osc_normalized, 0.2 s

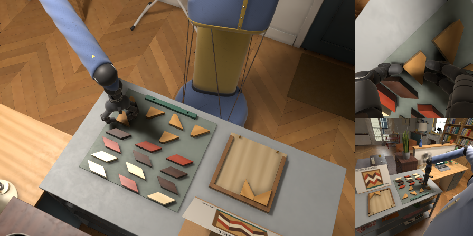R 599 -424 29, 1 0 -100, -51 86 -1, 50, tips 0 -37 160, 15 35 161, -15 35 161. Camera 1303 -52 1411, -48 -7 -88, -18 98 2

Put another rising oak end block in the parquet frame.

[0.000, 0.000, 0.000, 0.000, 0.000, 0.000, 0.49, 0.000, 0.039, -0.006, 0.000, -0.034, -0.008, 0.000, -0.033, -0.007]
